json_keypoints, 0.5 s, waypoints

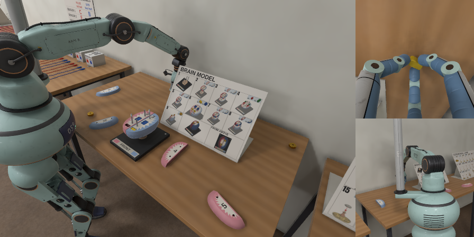R 598 325 37, 0 0 -100, 92 39 0, 14, tips 0 -17 147, 13 7 148, -12 7 148. Base. Camera 424 -697 598, 14 80 -58, 99 -14 4
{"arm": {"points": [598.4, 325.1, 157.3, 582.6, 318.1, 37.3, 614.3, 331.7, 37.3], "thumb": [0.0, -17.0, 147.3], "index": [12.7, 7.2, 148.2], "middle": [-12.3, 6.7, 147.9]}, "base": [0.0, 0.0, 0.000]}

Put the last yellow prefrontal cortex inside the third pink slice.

{"arm": {"points": [523.5, 275.3, 217.8, 516.2, 268.4, 97.9, 531.2, 281.6, 97.8], "thumb": [0.0, -14.9, 146.7], "index": [5.3, 6.0, 145.2], "middle": [-5.4, 3.9, 145.0]}, "base": [0.0, -0.4, 0.000]}
